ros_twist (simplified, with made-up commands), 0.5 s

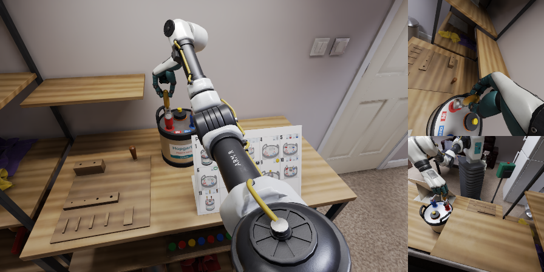R 543 -563 353, 0 0 -100, 93 36 0, 15, tips 15 31 125, 25 61 126, 6 61 126, -10 40 66, -21 39 60. Base. Head -56 38. Camera 53 -78 699, 42 -65 -63, -83 -56 2

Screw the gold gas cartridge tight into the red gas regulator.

twist: {linear: {x: -0.001, y: 0.002, z: 0.001}, angular: {x: 0.00, y: 0.00, z: -0.81}}
gripper: {position: 0.000}
thumb: {thumb_x: 0.002, thumb_y: 0.016, thumb_z: -0.005}
index: {index_x: -0.002, index_y: -0.005, index_z: -0.003}
middle: {middle_x: 0.000, middle_y: -0.003, middle_z: -0.003}
ring: {ring_x: 0.000, ring_y: 0.001, ring_z: -0.010}
little: {little_x: 0.001, little_y: 0.000, little_z: -0.007}
cmd_vel: {linear: {x: 0.000, y: 0.000}, angular: {z: 0.000}}
head: {pan: 0.00, tilt: 0.00}
